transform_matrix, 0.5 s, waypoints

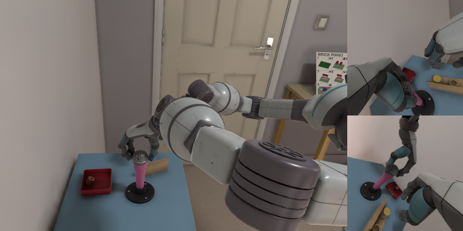R 757 -231 167, 38 1 -92, 75 58 31, 31, tips 21 33 153, 33 84 154, 9 84 154. L 795 -79 174, 0 0 -100, -96 28 0, 49, tips 35 -24 152, 29 -92 154, 5 -97 155. Camera 648 692 781, 4 -87 -48, -99 -9 6
right matrix: -0.538 0.752 0.380 0.757 0.815 0.580 0.006 -0.231 -0.216 0.313 -0.925 0.167; gripper: 0.031; thumb: 0.021 0.033 0.153; index: 0.033 0.084 0.154; middle: 0.009 0.084 0.154
left matrix: -0.276 -0.961 0.003 0.795 -0.961 0.276 -0.004 -0.079 0.003 -0.004 -1.000 0.174; gripper: 0.049; thumb: 0.035 -0.024 0.152; index: 0.029 -0.092 0.154; middle: 0.005 -0.097 0.155

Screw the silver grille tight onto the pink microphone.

right matrix: -0.538 0.753 0.380 0.757 0.815 0.580 0.004 -0.230 -0.217 0.312 -0.925 0.167; index: 0.033 0.083 0.154; middle: 0.009 0.084 0.155
left matrix: -0.278 -0.961 0.002 0.795 -0.961 0.278 -0.004 -0.078 0.003 -0.003 -1.000 0.178; gripper: 0.068; thumb: 0.022 -0.013 0.153; index: 0.030 -0.103 0.154; middle: 0.006 -0.103 0.154
